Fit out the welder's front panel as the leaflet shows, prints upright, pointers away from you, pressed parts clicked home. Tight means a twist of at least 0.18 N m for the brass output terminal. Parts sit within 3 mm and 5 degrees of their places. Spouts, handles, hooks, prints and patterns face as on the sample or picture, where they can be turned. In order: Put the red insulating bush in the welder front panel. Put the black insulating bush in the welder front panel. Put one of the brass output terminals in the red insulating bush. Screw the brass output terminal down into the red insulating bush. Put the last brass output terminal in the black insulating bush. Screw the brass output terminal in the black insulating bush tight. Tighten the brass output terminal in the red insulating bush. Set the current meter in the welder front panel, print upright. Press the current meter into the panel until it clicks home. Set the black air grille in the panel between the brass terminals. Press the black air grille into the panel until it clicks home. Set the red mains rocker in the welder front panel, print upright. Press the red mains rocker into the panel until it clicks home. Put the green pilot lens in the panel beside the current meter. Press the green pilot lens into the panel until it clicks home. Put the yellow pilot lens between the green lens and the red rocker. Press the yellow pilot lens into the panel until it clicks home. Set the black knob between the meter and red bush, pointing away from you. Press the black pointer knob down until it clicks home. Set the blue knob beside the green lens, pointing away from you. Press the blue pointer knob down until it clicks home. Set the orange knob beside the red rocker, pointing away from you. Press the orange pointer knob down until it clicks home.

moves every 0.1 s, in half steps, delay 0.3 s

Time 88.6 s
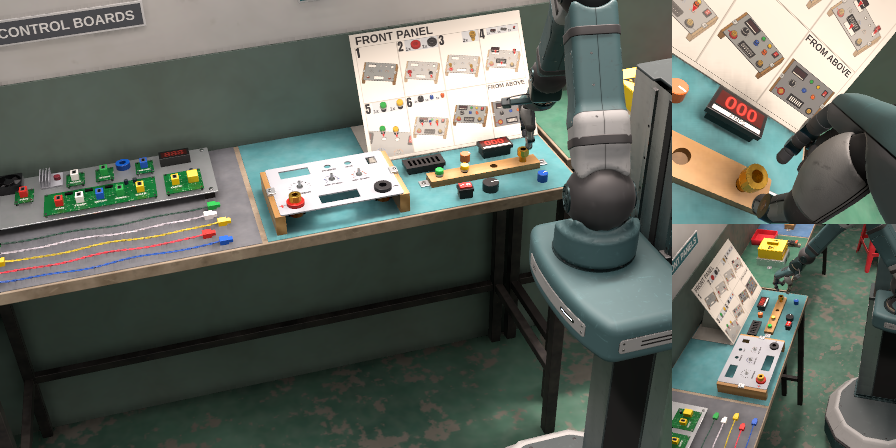C534 R589760715500600500499500600021t515522624i515572625m506544574e594642629

hold
hold
Rt500505500i500496500
hold
Ri500496500
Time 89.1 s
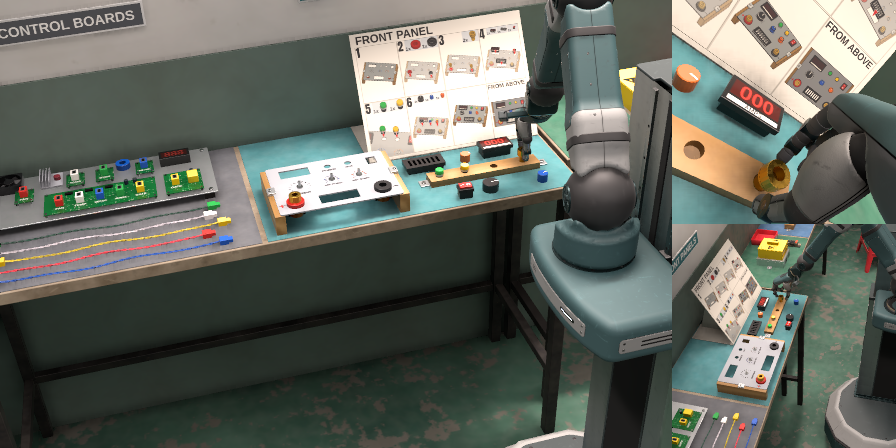C534 R588766715500600500498500600021t515522624i515572625m506544574e593644632

Rt500504500i500496500
Ri500496500
Rt500504500i500496500
Rt500504500i500501500
Rt500499500i500499500
